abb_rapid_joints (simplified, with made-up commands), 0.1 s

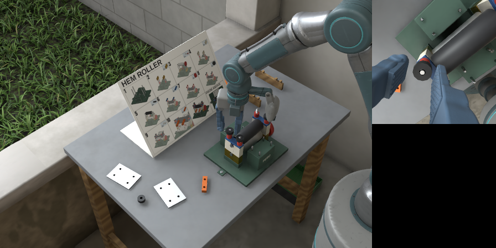R joints -13 25 113 0 41 -115, 509 115 165, 0 0 -100, -79 -61 -1, 35. Torso joints 193. Base. Camera -177 817 1189, 56 -42 -72, -62 -78 -3
MoveAbsJ [-13.4,25.4,112.9,0.2,41.3,-114.6], v10, fine, tool0;
g_MoveTo 34.7;
Set_torso [192.6];
Set_base [0.0,0.0,0.0];

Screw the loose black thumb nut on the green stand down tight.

MoveAbsJ [-12.9,26.6,112.0,-0.2,40.9,-145.5], v50, fine, tool0;
Set_base [-0.1,-0.1,0.0];
